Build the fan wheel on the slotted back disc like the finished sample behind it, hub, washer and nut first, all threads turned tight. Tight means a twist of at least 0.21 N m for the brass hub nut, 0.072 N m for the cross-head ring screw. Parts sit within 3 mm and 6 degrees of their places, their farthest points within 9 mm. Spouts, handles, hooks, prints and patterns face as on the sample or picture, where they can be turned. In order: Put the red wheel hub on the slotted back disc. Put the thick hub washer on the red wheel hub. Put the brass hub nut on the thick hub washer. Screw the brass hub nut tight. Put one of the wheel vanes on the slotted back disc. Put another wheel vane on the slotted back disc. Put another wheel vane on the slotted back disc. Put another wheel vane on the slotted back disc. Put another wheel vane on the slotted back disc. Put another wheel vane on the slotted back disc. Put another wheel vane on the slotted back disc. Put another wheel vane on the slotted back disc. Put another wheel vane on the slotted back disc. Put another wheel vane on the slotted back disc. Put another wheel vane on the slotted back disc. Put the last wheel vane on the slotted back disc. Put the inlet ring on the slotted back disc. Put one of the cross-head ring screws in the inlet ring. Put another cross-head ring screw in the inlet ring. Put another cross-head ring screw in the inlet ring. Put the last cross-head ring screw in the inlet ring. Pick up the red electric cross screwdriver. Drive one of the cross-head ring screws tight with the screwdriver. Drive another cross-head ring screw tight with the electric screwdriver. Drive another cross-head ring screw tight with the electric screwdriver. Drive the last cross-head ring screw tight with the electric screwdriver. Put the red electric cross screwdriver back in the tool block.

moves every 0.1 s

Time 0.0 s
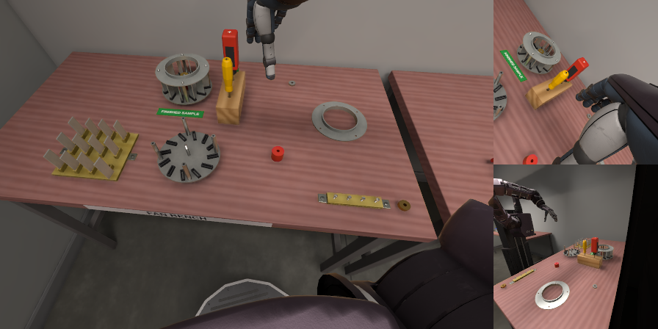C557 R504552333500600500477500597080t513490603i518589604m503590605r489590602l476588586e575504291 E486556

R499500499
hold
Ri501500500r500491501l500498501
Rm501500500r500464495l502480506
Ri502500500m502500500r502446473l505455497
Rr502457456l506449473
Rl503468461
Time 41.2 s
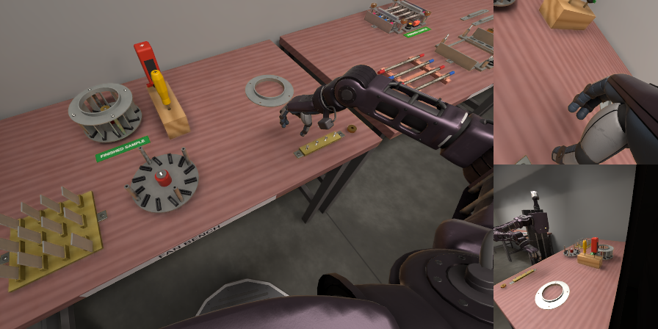C557 R533618356500600502424499565042t513512605i520567606m505566605r491534556l482533550e595572291 E486556

R555503520500512500500
R555503520500512500500
R555503520500512499500
R555503520500513500500e505493496
R555503520500512500500
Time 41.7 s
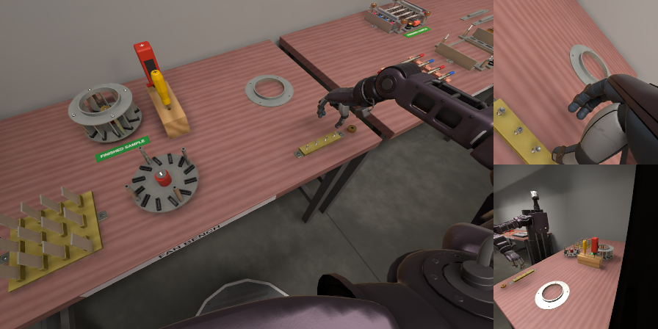C557 R560620365500600501439499579042t513512605i520567606m505566605r491534556l482533550e599569286 E486556

R554504519500512500500
R549511517500511499500
R541521514500509499500
R526525509
R512523505500502499500
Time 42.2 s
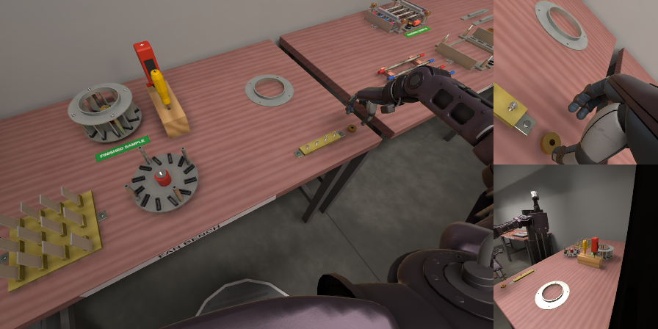C557 R582627373500600500452500588042t513512605i520567606m505566605r491534556l482533550e597571288 E486556

R502515501
hold
hold
hold
hold
hold
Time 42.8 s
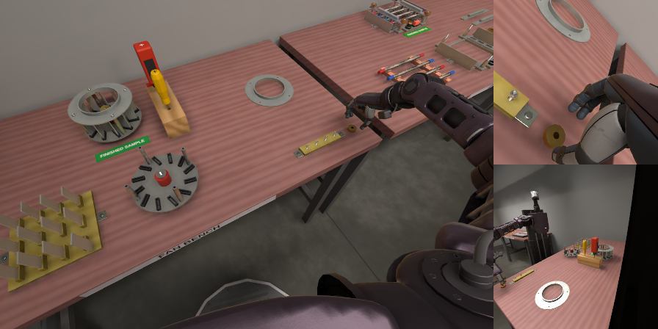C557 R583631374501600500453500588042t513512605i520567606m505566605r491534556l482533550e596573289 E486556

Re499505499
Re497511498
Re496514498
Re496514498
Re495514499
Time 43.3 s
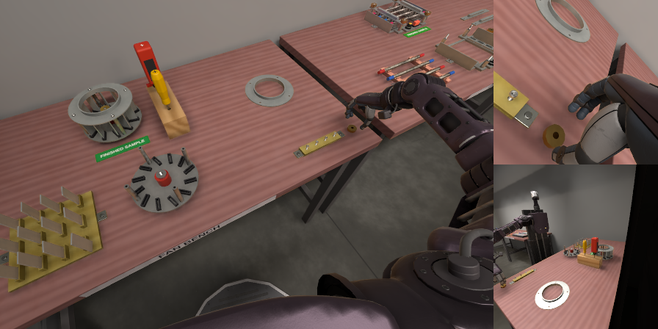C557 R583631374501600500453500588042t513512605i520567606m505566605r491534556l482533550e595577288 E486556

hold
hold
hold
R500505499
R500512498500500501500
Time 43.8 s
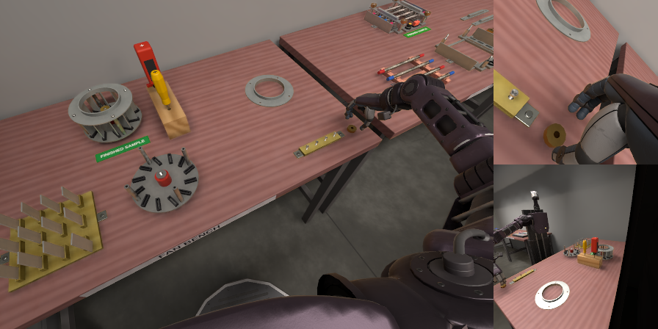C557 R583632374501600500453500588042t513512605i520567606m505566605r491534556l482533550e594580288 E486556

R500516498
R499515499t500506500i500494500m500494500
R499511499t500512500i500488500m500488500
R499508499t500513500i500487500m500488500
R499504499t500503499i500498499m500499499
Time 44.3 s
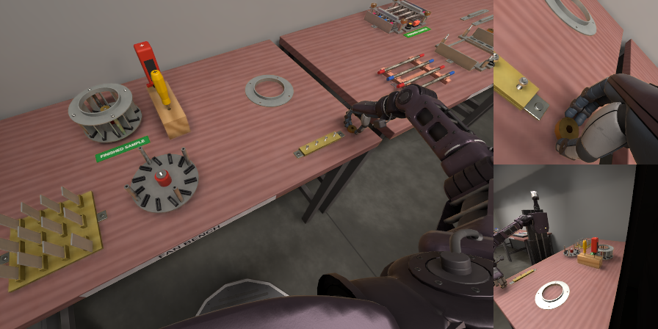C557 R583638373500600500453500588022t513521605i520556606m505556605r491534556l482533550e593583288 E486556

Rt500507498i499497499m500498499r500500498l501500499
Rt501512496i499495498m500496498l501500498
Rt501513497i499493499r500500497
Ri499493498m500494498l501500498
Ri499492498r500500498l501500498
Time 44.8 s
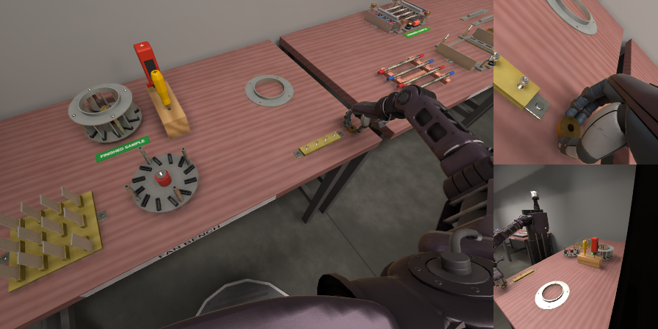C557 R583638373500600500453500588021t512523604i520556605m505556604r492534553l483533548e592583289 E486556

Rr500500498
Rt502512497r500500498l500500498
Rt502508498i499495499m500497499r500500498l500500498
Rr500500498
Rr500500498l500500498
R499497499r500500498l500501498
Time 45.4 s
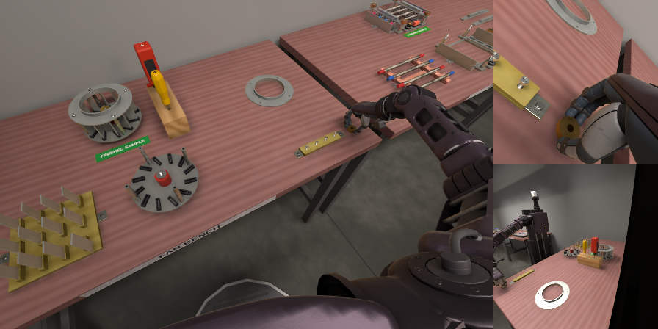C557 R583638373500600500453500588021t513522604i520556605m505556604r492534550l482533545e592583289 E486556

R499491499
R500489499
Rr500501499l500501499
R499497499
hold
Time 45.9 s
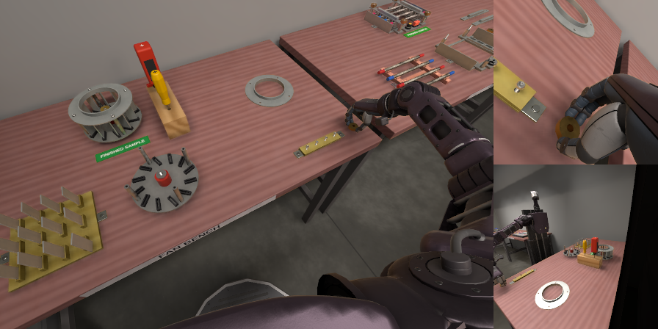C557 R583636373500600500453500588021t513522604i520556605m505556604r492534548l482534543e593582288 E486556

hold
R499498499t500508498r500501499l500501500
R499496499
R499492500e499496500
R499487500e498490500
R499481499e498483500
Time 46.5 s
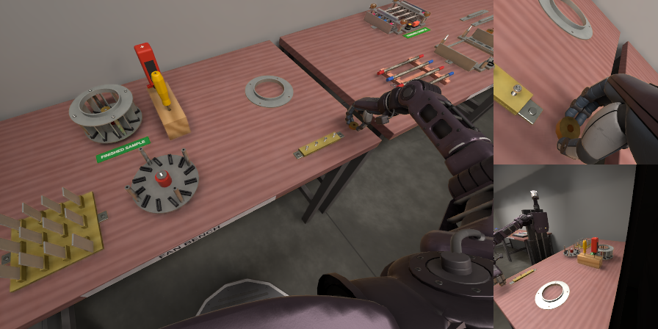C557 R583635373500600500453500588021t512522604i520556605m506556604r492535547l482535543e593582288 E486557

R499477499e500478500
R499472499e501476499
R499472499e501476500
R499473499e501476499
R499477499e500478500
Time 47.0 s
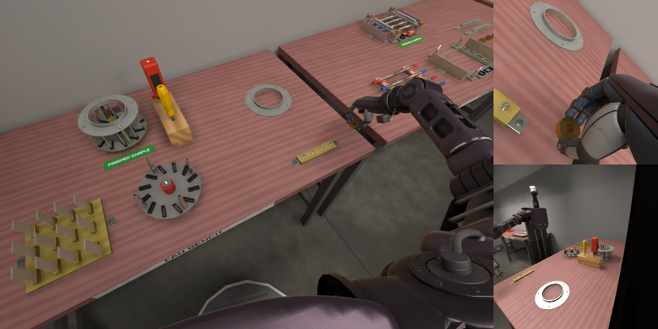C557 R583634373500600500453500588021t512522604i520556605m506556604r492535547l482535543e594581288 E486556

R499478499e499479500
R499476499e499478500
R499476499e499476500
R499474499e500475500
R499475499e500476500
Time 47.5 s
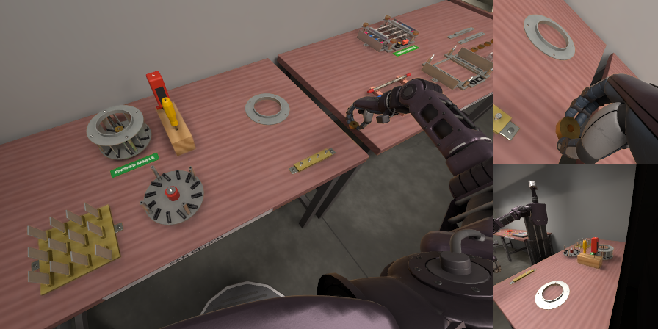C557 R583634373500600500453500588021t512522604i520556605m506556604r492535547l482535543e594581288 E486556

R499476499e500477500
R499476499t502508498i500496499r499501500e500478500
R499478499e499479500
R499477499e499478500
R499477499e499477501
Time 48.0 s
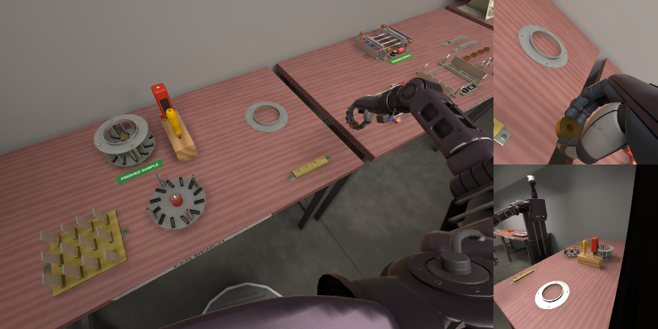C557 R583634373500600500453500588021t513522604i521556605m506556604r491536547l482535543e593582288 E486556

R499476499e500476500
R499476499e500477500
R499477499e500478500
R499477499e499479500
R499476499e499477500
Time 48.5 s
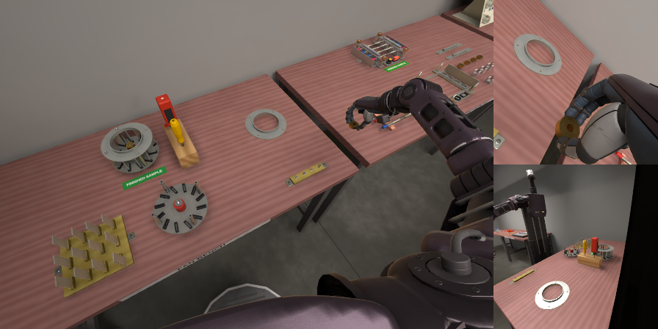C557 R583634373500600500453500588021t513522604i521556605m506556604r491536547l482535543e594581288 E486556

R499475499e499476500
R499475499e500476501
R499477499e500478501
R499481499e499480501
R499486499e498484501
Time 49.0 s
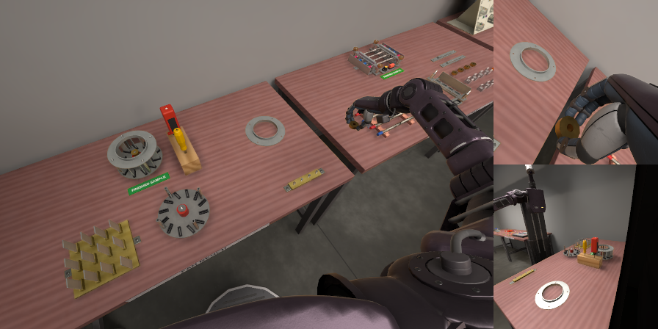C557 R583634373500600500453500588021t513522604i521556605m506556604r491536547l482535543e593581288 E486556

Re498491501
hold
hold
hold
hold
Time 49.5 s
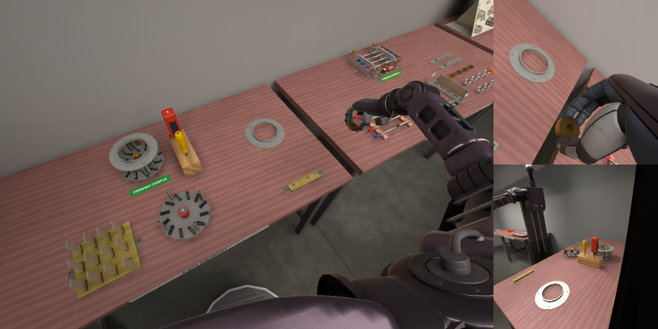C557 R583636373500600500453500588021t513522604i521556605m506556604r491536547l482535543e593582288 E486556

B501500501
B504504508
B510510520
B516518533
B521525545
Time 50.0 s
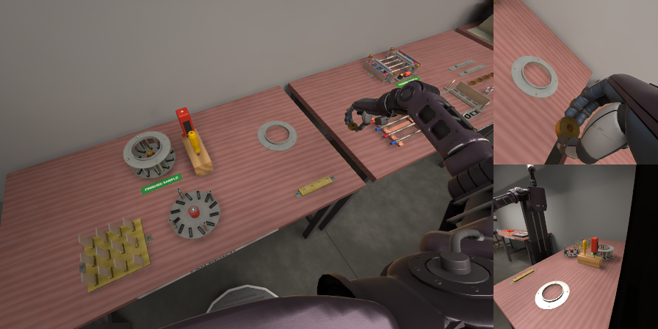C557 R582635373499600500453499588021t513522604i521556605m506556604r491536547l482535543e594582286 E486557

B526531556
R496499501500500499500 B530535565
B533539571
B535542577
B535543578
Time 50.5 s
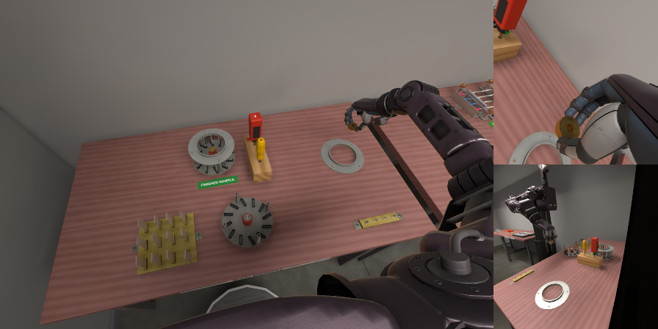C557 R582636373500600500453500588021t513522604i521556605m506556604r491536547l482535543e597582283 E486556

B535543579
Ri499495499m499496499 B535543578
B534541574
B531538569
B527533561
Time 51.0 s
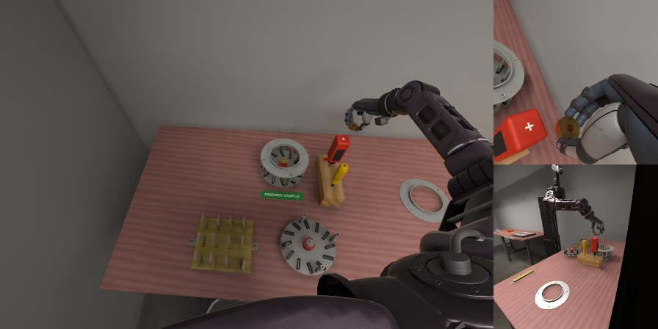C557 R583636373500600500453500588021t513522604i521556605m505555604r491536547l482535543e597582284 E486556

B524528552
B519522541
B513515528
B507507515
hold
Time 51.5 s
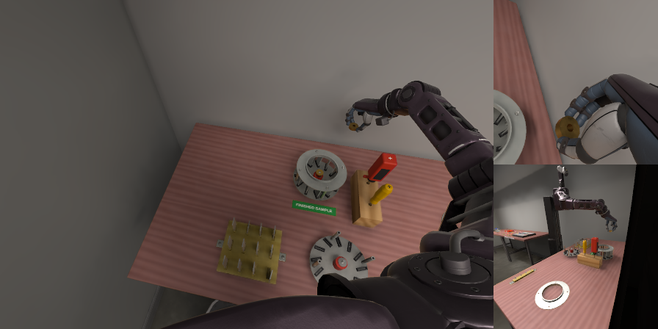C557 R584635373500600500453500588020t513522604i521556605m505555604r491536547l482535543e595582287 E486556

hold
Rt500507499
hold
hold
hold
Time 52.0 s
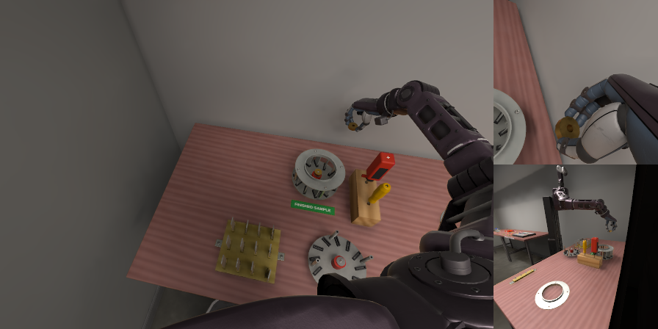C557 R583635373500600500453500588021t513522605i520556605m505555604r491536547l482535543e593582288 E486556

hold
hold
hold
hold
hold
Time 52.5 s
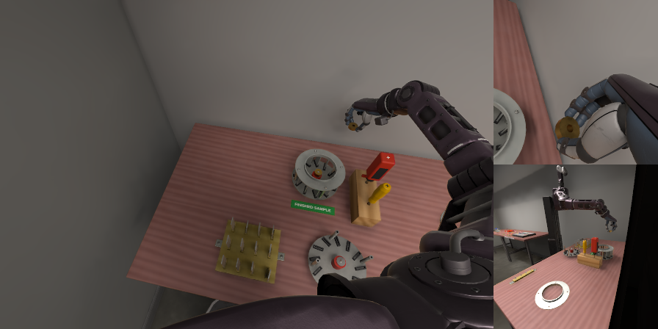C557 R583635373500600500453500588021t513522605i520556605m505555604r491536547l482535543e593582288 E486556

hold
Re496508500
Re493513499
Re492515499
Re493512500
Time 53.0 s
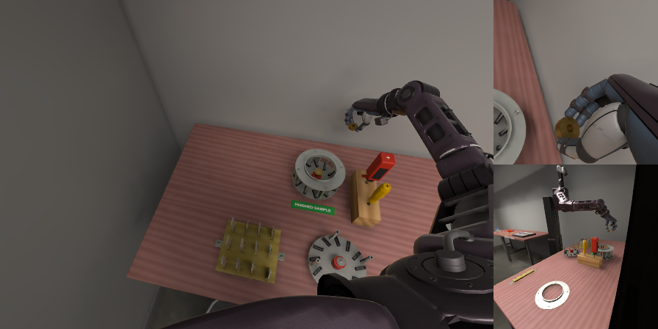C557 R583635373500600500453500588021t513522605i520556605m505555604r491536547l482535543e591586288 E486556

hold
hold
hold
R498500491500502500500
R497502480500503500500
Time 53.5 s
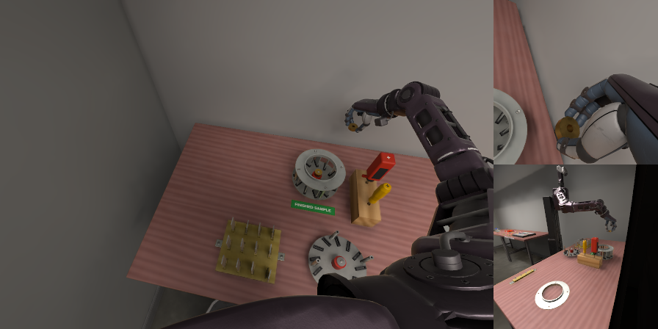C557 R583636371500600500454500589021t513522605i520556605m505555604r491536547l482535543e591588286 E486556

R495506463500506500500
R493508449500508500500t501509497i498494498m501496498
R491509440500510500500t501511497e535478448
R491509438500511500500t501512497i499493498m500495498e532465454
R489510441500510500500m500496498e524467461
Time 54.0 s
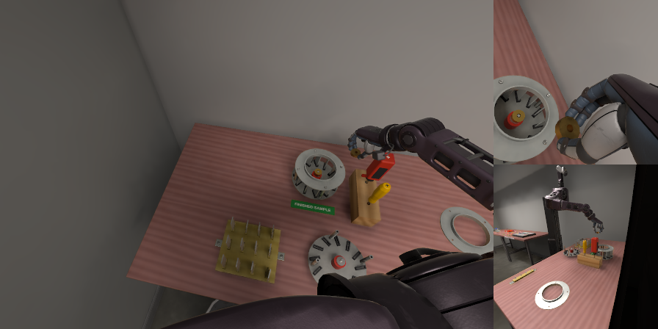C557 R580640348501600501468499595020t512522604i520556605m505554604r491536547l482535543e605580266 E486556

R487511445499508501500e514484461
R487512444499508501500e505508452
R490511442499510501500
R492511439499511500500
R492511438499511500500
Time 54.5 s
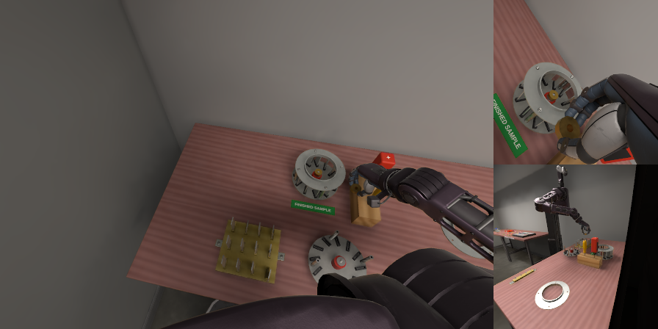C557 R575645320500600501483499598020t512522604i520556605m505555604r491536547l482535543e607583241 E486556

R491511438499511500500
R490511438499510500500
R490513439499510500500
R490516441500510499500
R491527450500509500500
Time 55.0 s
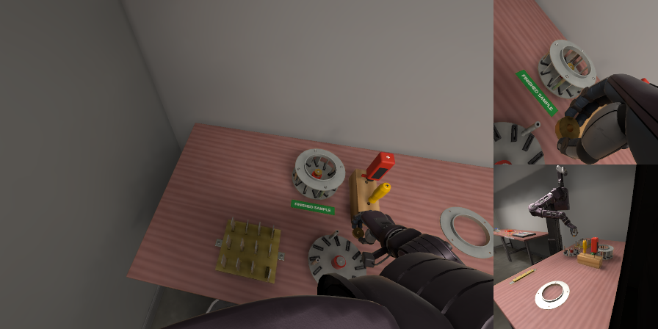C557 R571651291500600501500499600020t512522604i520556605m505555604r491536547l482535543e593589209 E486556

R493541464t501508498i499496499m500497499
R496554480499502500500
R498559493t502508498i499495499
R498551500t502510498i499494499m500496499
R498537500t502511497
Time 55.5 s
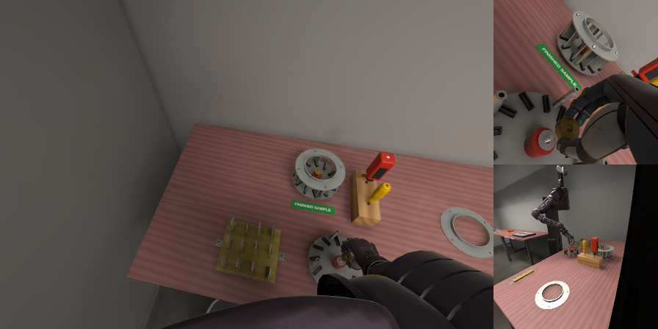C557 R570676283500600500503500600020t513522604i520556605m505555604r491536547l482535543e580599202 E486556

R498520500t501512497i499493498
R499508500t501513497i499492498m500494498
Rt501508499i499494499m500496499
hold
R499500501t501509498
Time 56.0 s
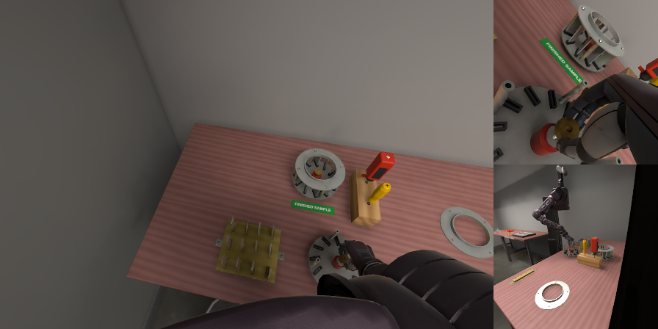C557 R570679283500600500503500600020t512522605i520555606m506554604r491536547l482535543e579601203 E486556

hold
R500501501500500501500
R501502501500500503500
R501504500
R500506500
R499506501
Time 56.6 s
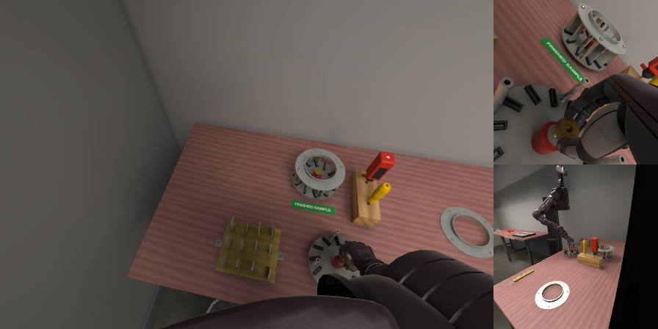C557 R570681283497600500503500600020t512522605i520556606m506554604r491536547l482535543e580601204 E486556

R499506501
R499505501
R499504501
hold
R499501500
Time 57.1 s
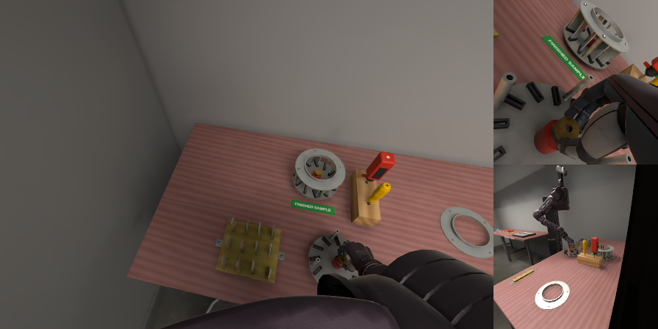C557 R570683284497600500503500600020t513522605i520555606m506554604r491536547l482535543e580602205 E486556

Rt502511498i499494498
Rt502509498
Rt502511498
R499501501500512500500t502517495i498490497m499493497
R499501502500531500500t503521493i498489496m499492496
R499500501499535500500t503522493i498488496m499492497e437529486
R498500501499522499500e472513496
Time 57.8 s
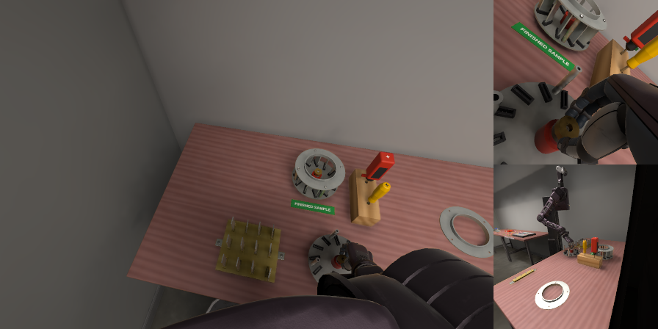C557 R571683284497600501535500594018t512523604i520555605m504553604r491536547l482535543e564610201 E486556

Re509497503
R500501502500503500500t504518494i499490497m500493497e520493504
R499501501500516501500t502508498i500496499m500497499e497503503
R499500501499533500500t500500499i500501500m500501500e474515503
Rt499498500i499504500m500504501e483511504
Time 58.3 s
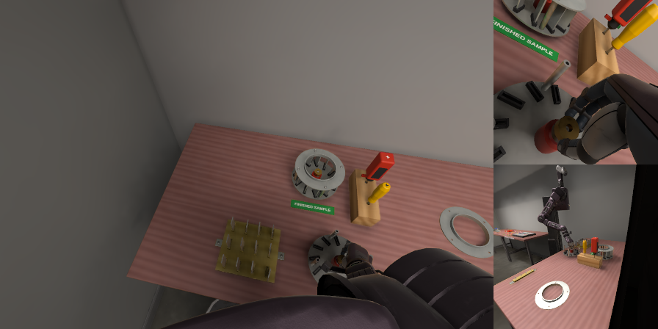C557 R570683284497600500559502580021t511521604i520556605m504553604r491536547l482535543e562611202 E486556

R498501502500504498500t500496500i499505500m500506500
R499501501500486498500t502495500i500507500m500508501r500498502l500498502
R499501500500480499500t502495500i500504500m501506501r500498503l500499502
R498500500500479499500t502498500r500499505l501498505e533484505
R497500501500478499500t501500500r500499504l501499503
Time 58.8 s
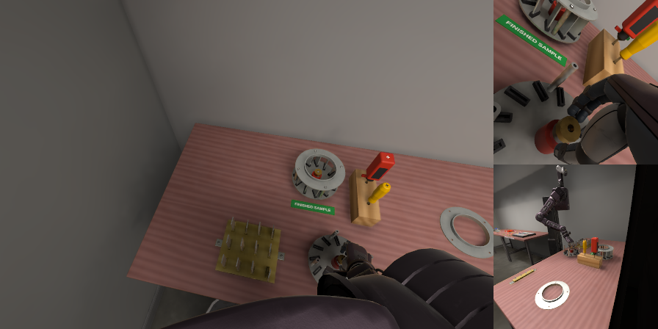C557 R570683284500600500540500592034t513515604i519562605m505562605r491534551l482533546e571608204 E486556

R498500501500467499500
R498500501500452499500t500501500i501500500r500500502l500500501
R500500500500442500500l500500502
R499500500500438501500r500500502
R498500500500437501500
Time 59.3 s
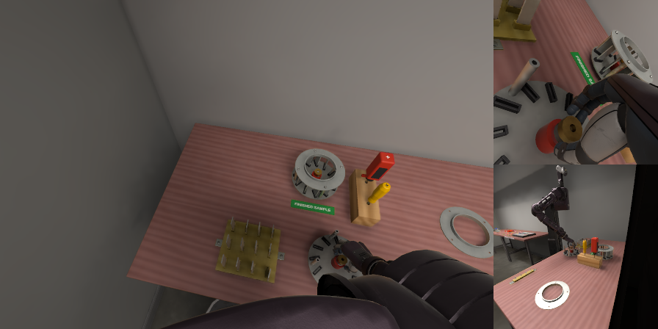C557 R569684284500600501459499591033t513516604i520562605m505562605r491534554l482533549e598591222 E486556

R498499500500436500500r500500502l500500501
R499499501500437500500
R501498501499439499500e506482572
R502498500499439499500
R502499498499438499500t500502500i500498500m500498500l501500500
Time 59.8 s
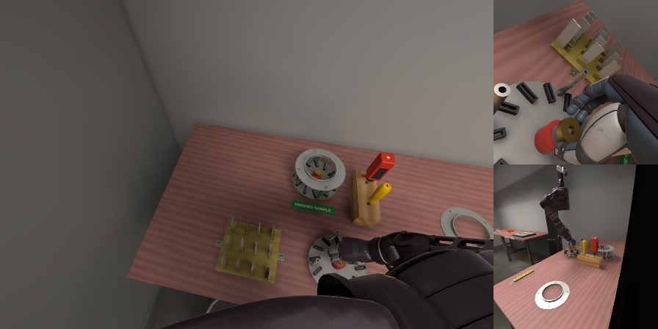C557 R569683283500600501401500512033t513516604i520562605m505562605r491534556l482533550e607580256 E486556

R502499499499438499500t500505500i500495500m500495500
R501500500499439499500
R500500501499470499500t500504500i500495500m500495500
R498500501499514500500t500504500i500495500m500501500
R497500500500549500500t500504500i500498500
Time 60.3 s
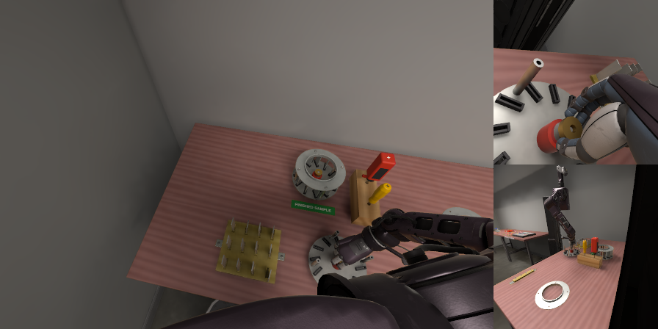C557 R570683282500600500404500471023t512521605i521556606m505558605r491534556l482533550e605582265 E486556

R498500501501561500500t500501500i499499500m500498500
R498500501500563500500t502510498i499496499m500494499r500500498l500500499
R497500501500563500500t503518495i498492498m500490497l500500498
R497501501500564500500t503521493i498490497m500490496r500500497
R499500501500564500500t503522492m499493497l501500498
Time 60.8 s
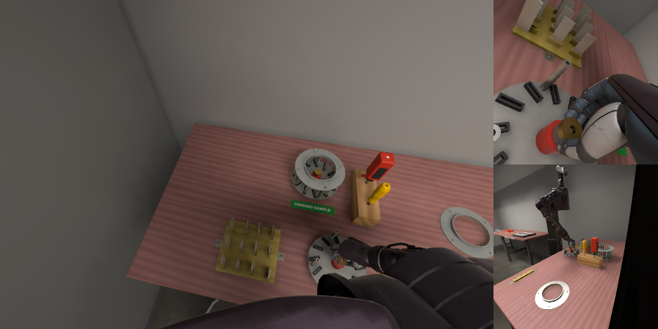C557 R569684283500600500426500567020t512521605i519553605m506554605r491534553l482533548e607581247 E486556

R500499501500564500500t504524492i499491498m499492498r500500498l501500498e472533410
R500499501501564499500i499491497m499492497r500500498
R500499502501564499500t504522493r500500498l500500498e437546421
R500499502501564499500t503520494
R500500502501564500500t501509498i499495499m500496499e410551454
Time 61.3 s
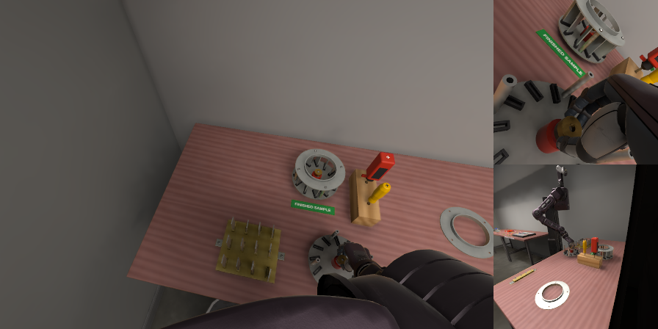C557 R570684284500600500521500598019t513523605i520555605m504555605r492534551l482533545e585600209 E486556

R500500501500561500500t499499500i500500501m500501500r500500501l500500501e413546477
R500500501500530500500t499498500i500502500m500503500e463520494
R499500502500485499500t499496500i500504500m500505500e530486507
R500501501500451499500t500494500i500507499m500506500r500500502l500500501
R500500500500438500500m501504500l500500501
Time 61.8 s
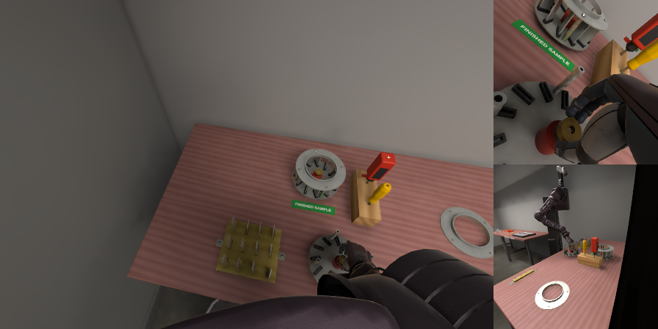C557 R570684284501600500522500598031t512517605i520560605m505562605r492533553l482533547e578604206 E486556

R499500499500436500500t500496500i500503500r500500502l500500501
R497499500500436500500t500500499r500500502l500500501
R496500500500437500500t500501500l500500501
R497499500499436500500l500500501
R499499499499436500500l501500501
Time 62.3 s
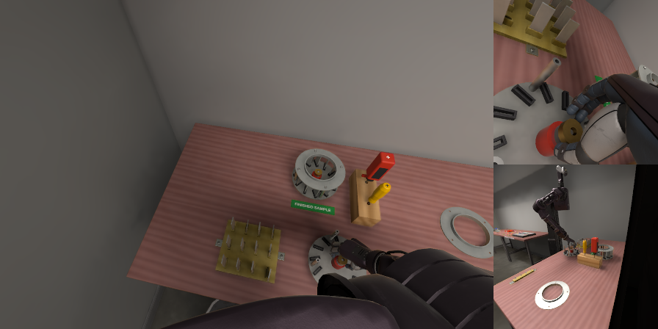C557 R569684284500600501427499568033t513516605i520562606m505562605r492533555l482533548e606585237 E486556

R501498499499436500500l501500501e507481574
R503498499499437500500r500500501l500500501
R503499497499437499500i500497500m500498500l500500501
R503499497499436499500i500494500m500495500
R503499498498437499500i500494500m500495500
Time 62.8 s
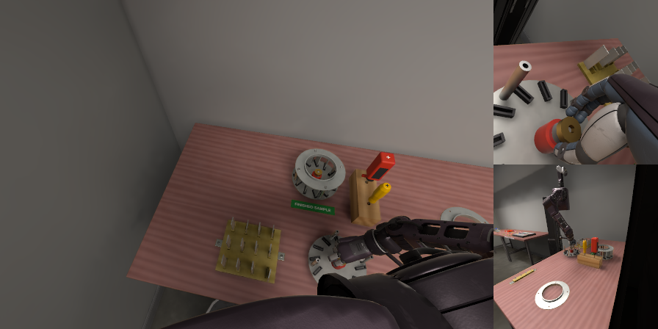C557 R569684283499600502404500472030t513516605i520558606m505559605r492533556l482533550e606581263 E486556

R503499499498469499500i500494500m500495500
R501499499499513499500i500494500m500495500
R499499498499548500500i500498500m500495500
R499499499500562500500t500502500i499497500m500499500
R500500501500563500500t500508499i499496499m500498499r500500499
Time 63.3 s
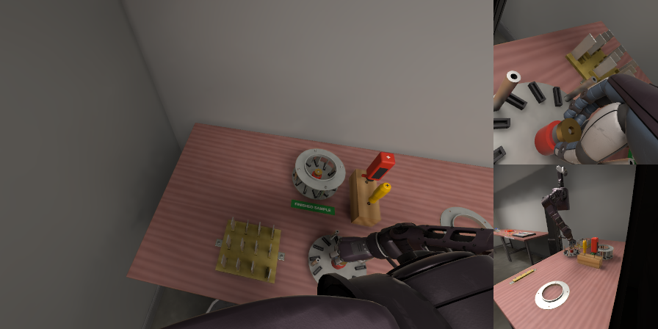C557 R569683283499600501401499512025t513517605i520554606m506555606r492533556l482533550e606580261 E486556

R500501501500564500500t501515497i499492497m499494497r500500498l500500498
R500501500500563500500t502521494i498489496m499491496r500500497
R500500499500563500500t504521494l501500498
R500499499500563499500t505522493i498489496m500493497r500500498l501501498e472531412
R501499499500564500500r500500498
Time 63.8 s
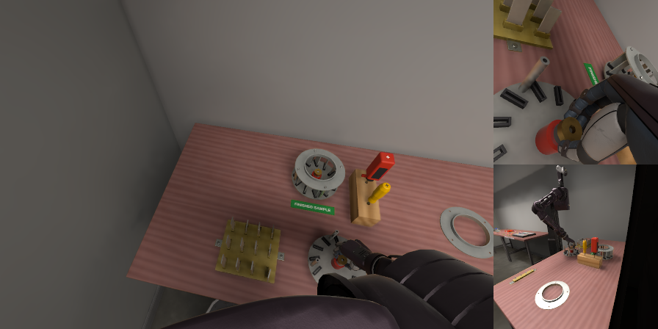C557 R569684284500600500459500591019t511521604i520553605m505553604r492533552l482534547e603588230 E486556

R500499500500563500500t505520494m500491497r500500498l500500498
R500499500500564500500t504518495i498489496m500492497l500500499
R499499500500563499500t501508499i499495499m500496499
R499500500500562499500t499500500i499500500m500501500r500500501l500500501e414546475
R498499500500530500500t499498500i500502500m500503500e467519494
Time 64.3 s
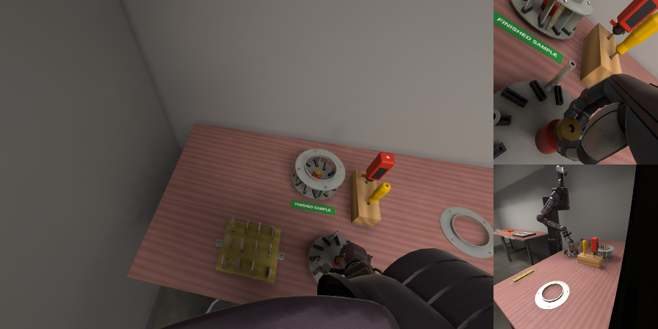C557 R571684284500600500556500583022t511520604i520554606m505554605r492533551l482534546e569609204 E486556

R498500501501486499500t500496499i500504499m500504499
R500500501500451499500t501494499i500508499m500507499r500500501l500500501e574461521
R500501500500439500500t501496500m500507500r500500502l500500501
R499500500499436501500t501500501m500504501l500500501
R497500500500437501500i500501501l500500501
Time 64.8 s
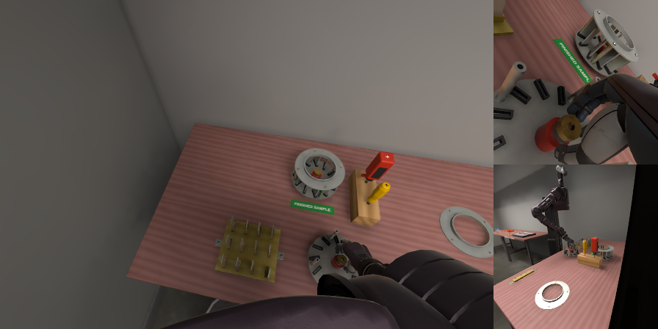C557 R570684284500600500480500598034t511515604i520563605m505562605r492533554l482534548e593595216 E486556

R496499500500437500500r500500501l500500501
R496499500500436500500t501501500i500499500r500500501l500500501
R498499500500436500500l500500501
R501499501499437500500r500501501l501499502e506482573
R502498500499437500500
